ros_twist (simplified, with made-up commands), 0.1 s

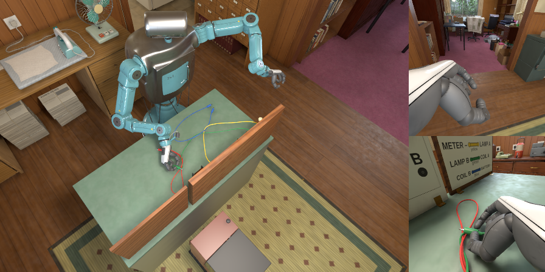R 572 -336 10, 69 22 -69, 30 -95 0, 1, tips 17 34 107, 19 56 109, 6 44 63. L 625 442 160, 70 6 -71, 7 -100 -1, 14, tips 17 -26 107, 17 -68 108, 6 -43 75. Base. Camera 1052 -645 1294, -35 37 -86, 67 74 4

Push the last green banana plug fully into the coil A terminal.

right_twist: {linear: {x: 0.000, y: 0.000, z: 0.000}, angular: {x: 0.00, y: 0.00, z: 0.00}}
right_gripper: {position: 0.000}
right_thumb: {thumb_x: 0.000, thumb_y: 0.000, thumb_z: 0.000}
right_index: {index_x: 0.000, index_y: 0.000, index_z: 0.000}
right_middle: {middle_x: 0.000, middle_y: 0.000, middle_z: 0.000}
left_twist: {linear: {x: 0.000, y: 0.000, z: 0.000}, angular: {x: 0.00, y: 0.00, z: 0.00}}
left_gripper: {position: 0.015}
left_thumb: {thumb_x: 0.000, thumb_y: 0.000, thumb_z: 0.000}
left_index: {index_x: 0.000, index_y: 0.000, index_z: 0.000}
left_middle: {middle_x: 0.000, middle_y: 0.000, middle_z: 0.000}
cmd_vel: {linear: {x: 0.000, y: 0.000}, angular: {z: 0.00}}
